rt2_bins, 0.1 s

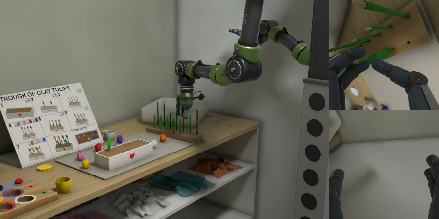R 572 -254 412, 99 -7 -12, 12 0 99, 126, tips 0 -75 146, 12 74 147, -12 74 147. L 510 161 115, 43 -23 -88, -77 42 -48, 8, tips 0 -9 135, 12 -37 146, -12 -31 147. Base. Camera -872 1472 611, 73 -64 -23, -66 -75 0

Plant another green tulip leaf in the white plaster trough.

0 128 128 128 128 128 128 0 128 128 128 128 128 128 128 128 128 129 127 123 132 130 128 238 128 128 128 128 128 128 128 128 128 128 128 128
